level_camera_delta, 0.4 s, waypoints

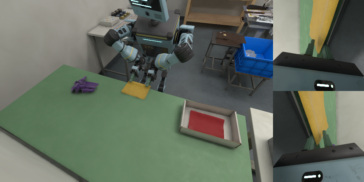R -81 740 793, -39 39 -84, -16 -92 -35, 28. L 51 740 731, -37 41 -84, 17 91 37, 27. Base. Camera 751, -4 73 68, 100 5 0

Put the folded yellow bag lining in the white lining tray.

R503501506500500500472 L503501507500500500473 B500500500
